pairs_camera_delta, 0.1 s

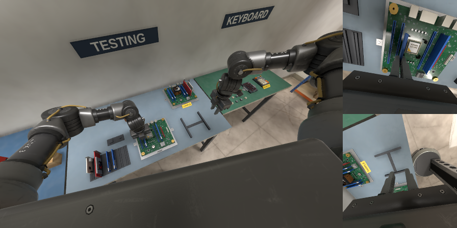R 252 -23 666, 0 55 84, 33 79 -52, 28. L -185 156 766, 0 55 84, 92 -33 22, 5. Base. Camera 814, 0 -55 -84

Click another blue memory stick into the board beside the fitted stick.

R: position x=+0 y=+0 z=+0 | L: position x=+43 y=-24 z=+19 rotation rx=+0.3 ry=+0.1 rz=-0.1 grip=-5 | base forward=+0 left=+0 turn_left=+0.0
